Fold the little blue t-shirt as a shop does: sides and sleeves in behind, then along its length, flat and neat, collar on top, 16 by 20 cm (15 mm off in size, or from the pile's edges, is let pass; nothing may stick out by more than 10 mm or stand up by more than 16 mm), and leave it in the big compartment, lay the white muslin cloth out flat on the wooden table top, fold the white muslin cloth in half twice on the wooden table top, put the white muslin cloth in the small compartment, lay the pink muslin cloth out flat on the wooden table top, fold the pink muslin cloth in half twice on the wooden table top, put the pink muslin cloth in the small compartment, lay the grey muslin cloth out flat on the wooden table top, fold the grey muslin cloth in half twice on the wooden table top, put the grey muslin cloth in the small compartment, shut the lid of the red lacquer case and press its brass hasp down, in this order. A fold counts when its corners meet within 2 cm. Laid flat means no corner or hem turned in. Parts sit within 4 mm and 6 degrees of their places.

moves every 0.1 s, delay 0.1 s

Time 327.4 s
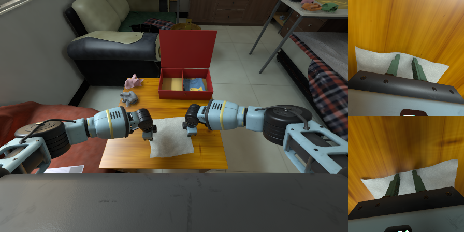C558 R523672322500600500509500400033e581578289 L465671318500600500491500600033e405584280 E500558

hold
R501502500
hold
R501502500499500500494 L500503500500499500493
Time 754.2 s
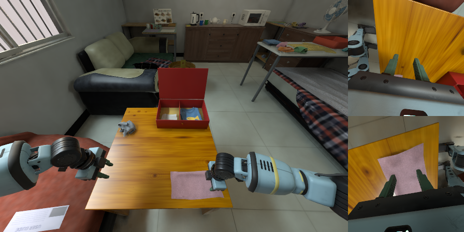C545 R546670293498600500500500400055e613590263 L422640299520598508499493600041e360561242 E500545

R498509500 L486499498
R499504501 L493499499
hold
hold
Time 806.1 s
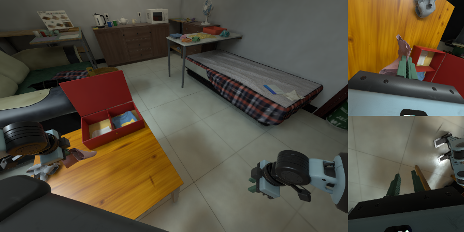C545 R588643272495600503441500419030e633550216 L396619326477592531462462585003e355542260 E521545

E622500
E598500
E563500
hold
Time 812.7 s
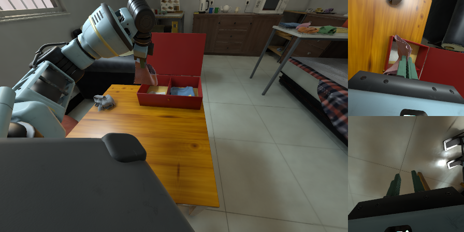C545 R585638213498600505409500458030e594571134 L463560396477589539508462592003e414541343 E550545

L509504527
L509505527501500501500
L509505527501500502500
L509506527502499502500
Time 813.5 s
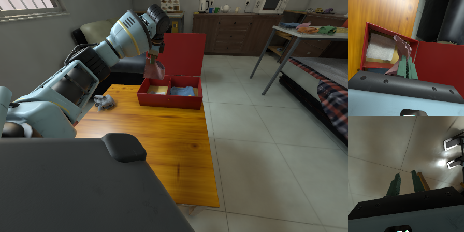C545 R585638213498600505409500458030e594571134 L470565419472587540507460591003e434541348 E550545

L505510524501500500500
L504513525502500500500
L504516525502500500500
L504519524502500500500
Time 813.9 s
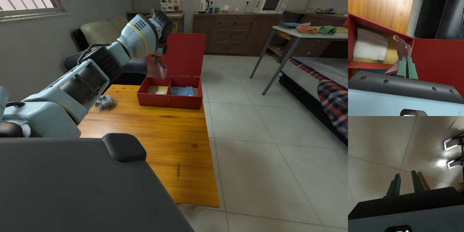C545 R585638213498600505409500459030e594571134 L472570430471586542508459591003e444541348 E550545

L504521521
L503522516502500500500
L502523512502500499500
L501524508502500499500
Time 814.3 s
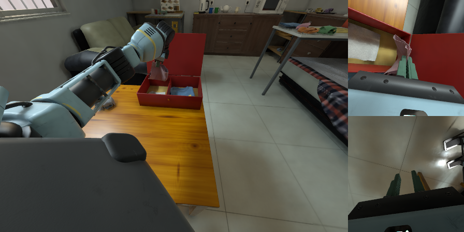C545 R585638213498600505409500458030e594571134 L474579438471585543507457590003e453543348 E550545

L501524504
L500520502501500500500
L500514501501500500500
L500507500
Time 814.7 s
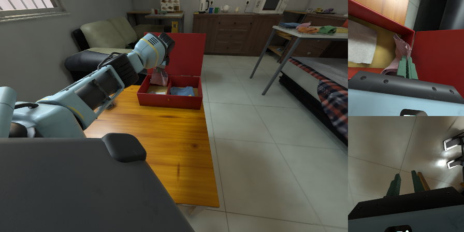C545 R585638213498600505409500458030e594571134 L474588440471584545507455589003e454547347 E550545

hold
hold
hold
hold
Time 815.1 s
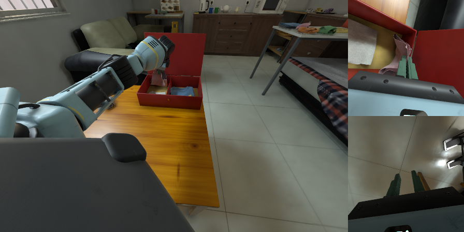C545 R585638213498600505409500458030e594571134 L474590440471584545507455589003e453548347 E550545

hold
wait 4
L500502500500501499500
L499504500500501498500e491500500
L497506499500501497500
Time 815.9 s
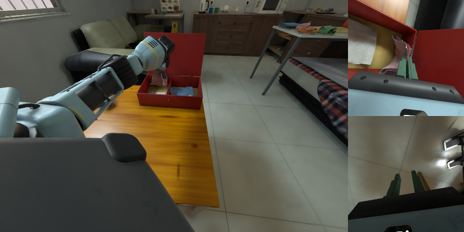C545 R585638213498600505409500458030e594571134 L474590440472585546507455589003e451548348 E550545

L497507499500502496500
L496507498500503495500
L495506496500503494500
L493504495501503494500
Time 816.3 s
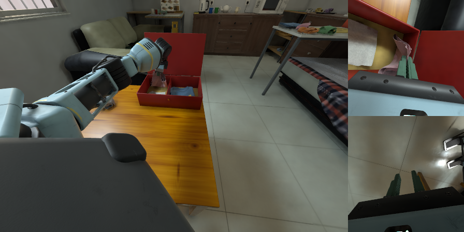C545 R585638213498600505409500458030e594571134 L472593439479586547507454588003e442550348 E550545

L493503494501503494500
L493503493501503493500
L493503493501503494500
L494503493501503495500
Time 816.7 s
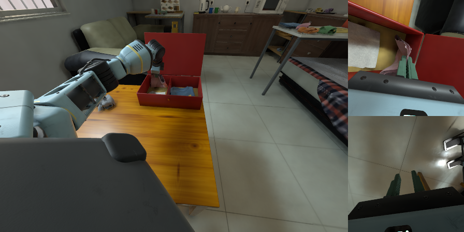C545 R585638213498600505409500458030e594571134 L469594437489586549507451587003e429551346 E550545

L495504492501503496500
L495504493501502496500
L495503493501502497500
L496503492502502497500
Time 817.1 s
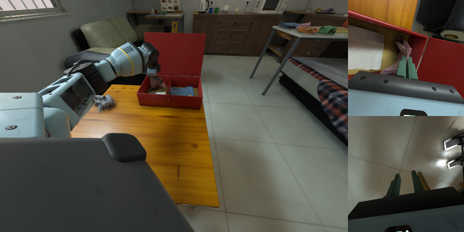C545 R585638213498600505409500459030e594571134 L467596434496586551507449586003e421552344 E550545

L496503492502501497500
L497502494501501498500
L499501496500501498500
L499501498500501499500
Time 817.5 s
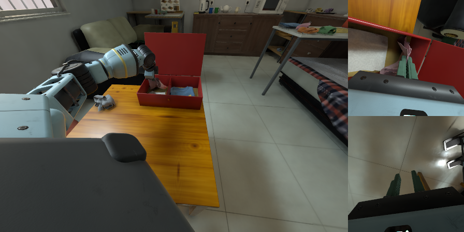C545 R585638213498600505409500459030e594571134 L465597431500585553507447585003e415551343 E550545

hold
hold
hold
L501500499500499500500
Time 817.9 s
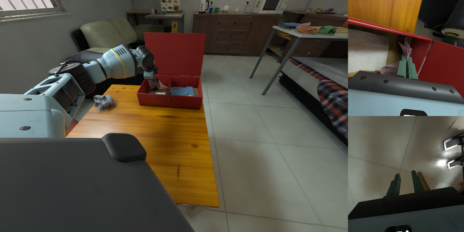C545 R585638213498600505409500458030e594571134 L465597430501585553507447585003e414551342 E550545

L501501497500498500500
L501502494500497501500
L501503493500496501500
L501503492501495501500
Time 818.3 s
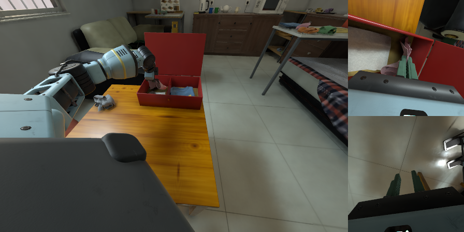C545 R585638213498600505409500458030e594571134 L466597428498585553504447585003e414551342 E550545

L501503491500495501500
L501503491500496500500
L501504492500497500500
L500504492500497500500
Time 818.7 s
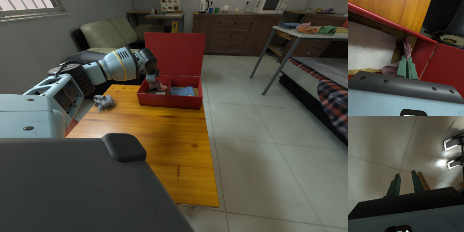C545 R585638213498600505409500458030e594571134 L466599424494584553499447585003e413551342 E550545

L500504492
L501504492500498500500
L501504492500498500500
L501503494499498500500
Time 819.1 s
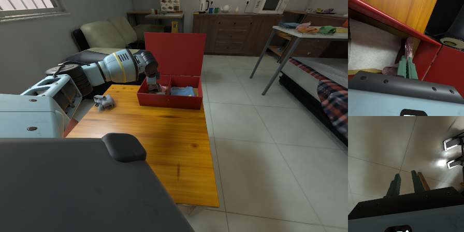C545 R585638213498600505409500458030e594571134 L466601421493584553496447584003e412551341 E550545

L499502496
L500501498
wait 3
L500500499
L500501497
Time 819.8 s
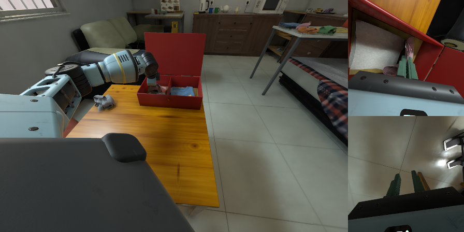C545 R585638213498600505409500458030e594571134 L466601420492585552495447585003e412551341 E550545

L499502494
L498502492499500499500
L497503492
L497504492499501499500
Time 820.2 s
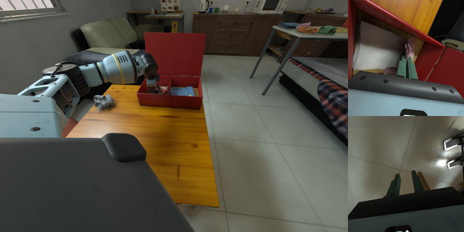C545 R585638213498600505409500458030e594571134 L466602417493585552495448585003e409551340 E550545

L497505492498502499500
L497504492496502499500
L498505493496502499500
L498505494497502499500
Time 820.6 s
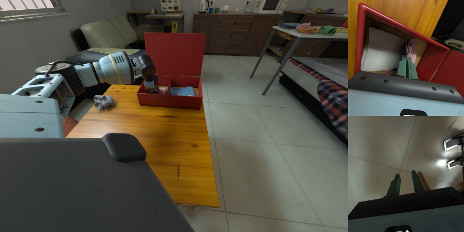C545 R585638213498600505409500458030e594571134 L465604413495587548496451587003e407549339 E550545

L497504495497502499500
L498503497
hold
L500501500
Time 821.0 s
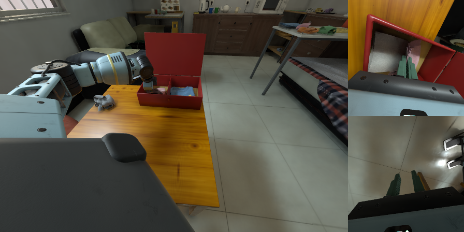C545 R585638213498600505409500458030e594571134 L464606412497589546498454589003e405549339 E550545

hold
hold
L500501499499500500500
L500502499
L501503498498499500500
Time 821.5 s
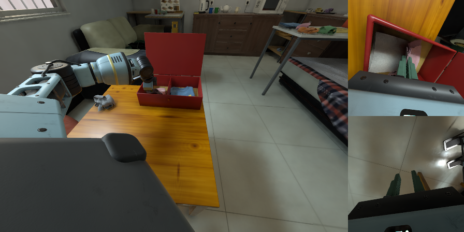C545 R585638213498600505409500458030e594571134 L464606411497589545498455589003e405549339 E550545

L501504497498499500500
L500503498498499500500
L499503498
L500501499
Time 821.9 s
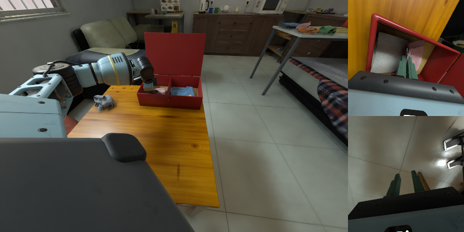C545 R585638213498600505409500458030e594571134 L464608411497590543497457590003e406550339 E550545

hold
hold
L500500500500500500510
L500500500500500500505
